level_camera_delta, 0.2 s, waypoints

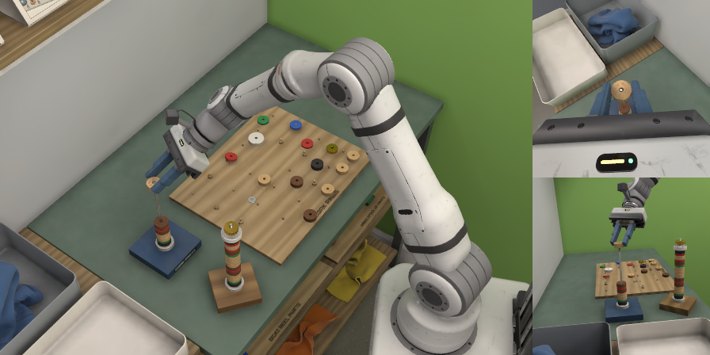R -228 1127 964, -70 64 -30, -40 -1 92, 30. Base. Camera 2175, 0 76 65, 100 0 0

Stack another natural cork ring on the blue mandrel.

R500522500500500500470
